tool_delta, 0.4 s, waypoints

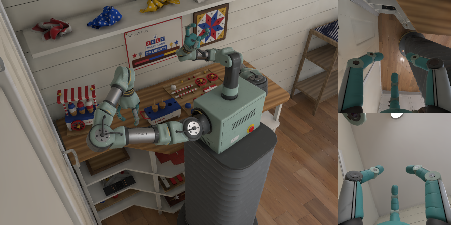R 114 722 1336, 31 -82 -48, 18 -45 87, 58, tips 0 -37 146, 32 19 147, -32 19 146. L -216 979 1021, 0 100 0, 45 0 89, 60, tips 0 38 147, 33 -18 146, -33 -19 147. Base. Camera 1395, -3 68 73, 100 4 0

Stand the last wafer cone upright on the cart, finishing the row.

R497608435435474502501t500501500i500500500m500500500 L500500500500500500501t500500499i500500500m500501500 B500500500
